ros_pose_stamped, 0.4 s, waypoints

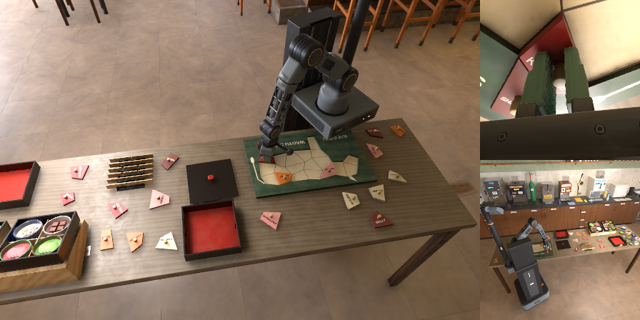R 89 -374 22, 0 0 -100, 66 -75 0, 13. Base. Camera 843 -962 1148, -55 32 -77, 51 86 0
pose: {position: {x: 0.0895, y: -0.3738, z: 0.0221}, orientation: {x: -0.935, y: -0.354, z: -0.001, w: 0.001}}
gripper: {position: 0.0125}
base: {forward: 0.0000, left: 0.0000, turn_left: 0.000}

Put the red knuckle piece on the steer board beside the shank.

pose: {position: {x: 0.0894, y: -0.3738, z: 0.0229}, orientation: {x: -0.935, y: -0.356, z: -0.001, w: 0.001}}
gripper: {position: 0.0275}
